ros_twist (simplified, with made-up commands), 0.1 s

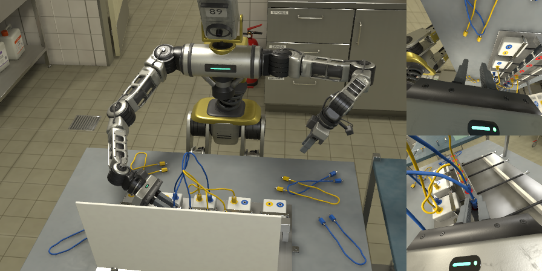R 624 -97 104, 22 88 -43, 97 -24 0, 15. L 378 319 204, -9 -47 -88, 98 -18 0, 28. Base. Camera 1820 221 1240, -81 -14 -57, -15 99 -4

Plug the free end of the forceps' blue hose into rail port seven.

right_twist: {linear: {x: 0.001, y: 0.000, z: -0.010}, angular: {x: 0.00, y: 0.00, z: 0.00}}
right_gripper: {position: 0.000}
left_twist: {linear: {x: 0.000, y: 0.000, z: 0.000}, angular: {x: 0.00, y: 0.00, z: 0.00}}
left_gripper: {position: 0.028}
cmd_vel: {linear: {x: 0.000, y: 0.000}, angular: {z: 0.00}}
